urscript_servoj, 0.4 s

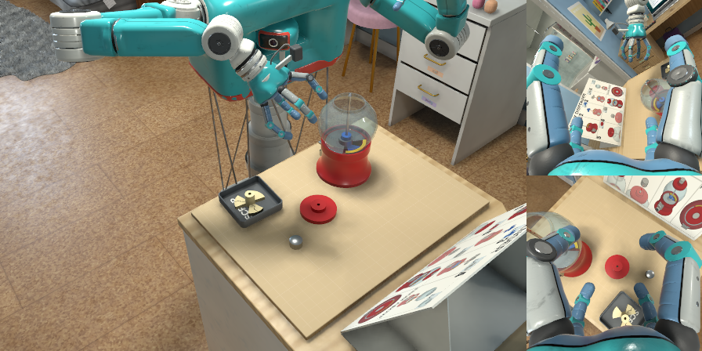R joints 101 87 -80 118 -78 47 -31, 501 -224 258, 53 47 -71, 10 -86 -50, 88, tips 0 -55 123, 44 0 123, 0 46 123, -46 0 123. L joints 57 31 12 133 -95 80 -76, 374 118 410, 35 -93 -7, -94 -35 0, 126, tips 0 73 123, 73 0 123, 0 -73 123, -73 0 123. Torso joints 378. Camera 1170 -707 863, -64 37 -68, 53 85 -4
servoj([1.7674, 1.5127, -1.3977, 2.0557, -1.3676, 0.8152, -0.5376]) # right
rq_move(77) # right
set_thumb([0.000, -0.055, 0.123]) # right
set_index([0.044, 0.000, 0.123]) # right
set_middle([0.000, 0.046, 0.123]) # right
set_ring([-0.046, 0.000, 0.123]) # right
servoj([0.9883, 0.5391, 0.2054, 2.3146, -1.6665, 1.4002, -1.3335]) # left
rq_move(0) # left
set_thumb([0.000, 0.073, 0.123]) # left
set_index([0.073, 0.000, 0.123]) # left
set_middle([0.000, -0.073, 0.123]) # left
set_ring([-0.073, 0.000, 0.123]) # left
set_torso([0.378])

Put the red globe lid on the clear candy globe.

servoj([1.6197, 1.4109, -1.4791, 2.0529, -1.7163, 0.6702, -0.2855]) # right
rq_move(126) # right
set_thumb([0.000, -0.039, 0.123]) # right
set_index([0.037, 0.000, 0.123]) # right
set_middle([0.000, 0.036, 0.124]) # right
set_ring([-0.036, 0.000, 0.123]) # right
